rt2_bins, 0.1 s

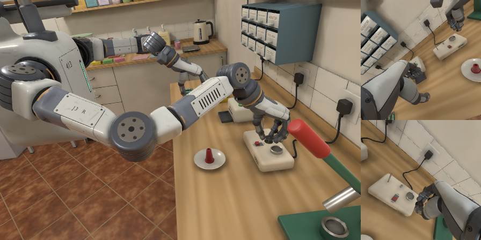R 623 -143 121, 1 0 -100, 100 5 1, 13, tips 15 32 124, 21 59 125, 4 63 125, -12 57 122, -27 58 109. L 448 92 173, 6 0 -100, -100 -1 -6, 55, tips 15 -12 124, 21 -82 125, 4 -82 125, -13 -83 122, -27 -84 109. Camera 389 -642 493, -1 87 -50, 99 -6 -12

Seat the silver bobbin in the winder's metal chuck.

0 137 133 127 128 128 125 254 128 128 128 128 128 128 128 128 128 128 128 128 128 128 128 128 128 128 128 128 128 107 128 128 128 128 128 128 128 128 128 128 128 128 128 128 128
